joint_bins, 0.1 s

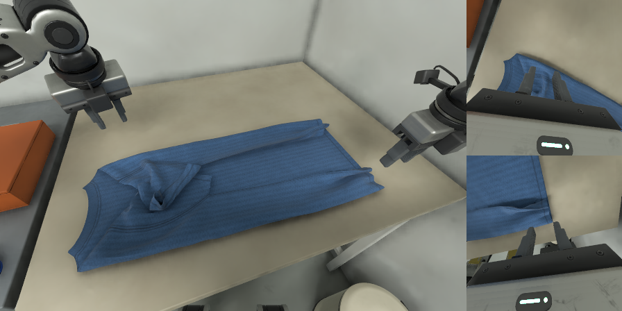R joints 54 75 -47 117 82 -94 22, 395 -338 545, 13 3 -99, 27 -96 0, 37. L joints 83 53 -73 109 71 -101 86, 473 265 584, 26 17 -95, 56 -83 0, 34. Torso joints 354. Base. Head 0 48. Camera 119 0 859, 67 0 -74, 0 -100 0

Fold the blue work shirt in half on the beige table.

129 124 128 127 127 126 128 86 128 128 128 128 128 128 128 79 128 127 128 126 128 128
